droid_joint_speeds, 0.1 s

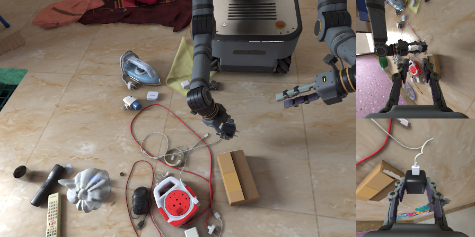R joints 43 -5 49 23 -93 -63, 605 -67 116, -6 44 -89, -92 33 22, 45. L joints 48 6 67 57 -112 22, 599 94 316, -7 -75 -66, -8 67 -74, 34. Torso joints 16. Camera 1070 -85 915, -52 -19 -83, -17 98 -12

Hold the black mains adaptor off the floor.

[-0.13, -0.08, 0.00, -0.26, 0.09, -1.08, 0.66, 0.00, 0.00, 0.00, 0.00, 0.00, 0.00, 0.68, 0.000]
